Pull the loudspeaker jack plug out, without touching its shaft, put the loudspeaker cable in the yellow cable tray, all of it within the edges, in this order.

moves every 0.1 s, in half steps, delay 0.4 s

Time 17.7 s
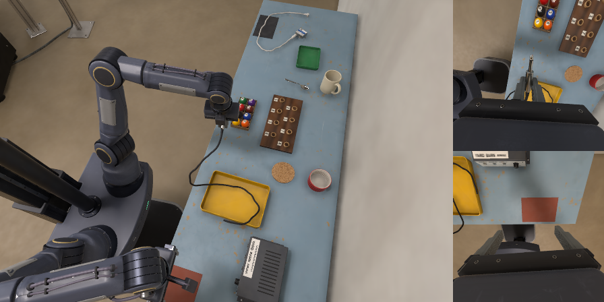C563 R458705255500600500478500402110e382643239 L497714379499600509600501496013e421643384

L532558456481448497500
L526558454481452497500
L523560451481452494500
L518560452483456496500
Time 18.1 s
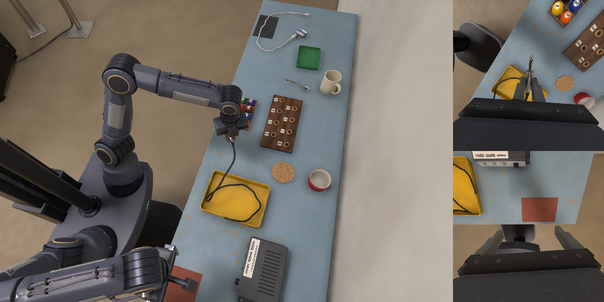C563 R458705255500600500478500402110e382643239 L504727371500600498593501537013e429646380

L515564452483460496500
L508568454487464494500
L497572455490464494500
L487572457492470493500
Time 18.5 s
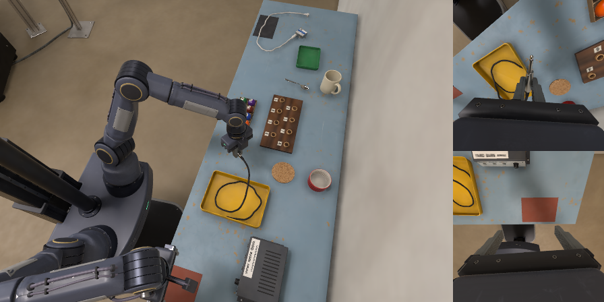C563 R458705255500600500478500402110e382643239 L510740361505599485574506566013e436649377

L483570462495474493500
L477570465495476493500
L476564469498478493500
L475558474500484494500
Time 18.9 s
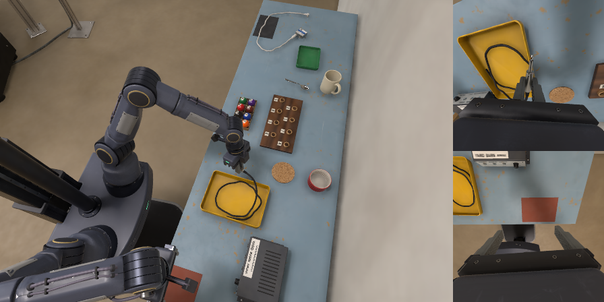C563 R458705255500600500478500402110e382643239 L510755352513597479556510582013e440651373

L479548479500488494500
L482536484501492496500
L487522491501494498500
L493508496
